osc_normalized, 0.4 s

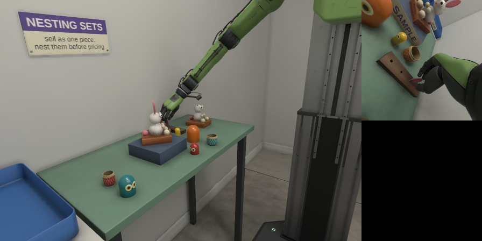R 228 -675 62, 1 -49 -87, 100 4 -1, 20, tips 15 30 125, 24 64 125, 6 65 125, -10 40 66. Base. Camera 970 84 376, -71 -64 -29, -66 75 -5

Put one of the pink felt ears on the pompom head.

[-0.008, 0.007, -0.079, -0.024, -0.014, -0.015, 0.59, 0.000, 0.000, 0.000, 0.000, 0.000, 0.000, 0.000, 0.000, 0.000, 0.000, 0.000, 0.000, 0.000, 0.000, 0.000]
